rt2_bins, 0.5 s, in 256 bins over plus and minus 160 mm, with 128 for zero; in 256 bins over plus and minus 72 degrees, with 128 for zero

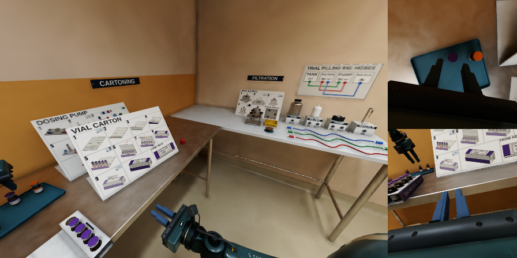R 435 5 13, 74 67 1, 67 -74 0, 14. L 612 496 90, 37 17 -91, 43 -90 1, 37. Base. Camera 117 -28 459, 87 -28 -41, -31 -95 0

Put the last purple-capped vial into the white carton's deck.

0 128 128 128 128 128 128 223 136 132 118 128 128 128 168 128 128 128
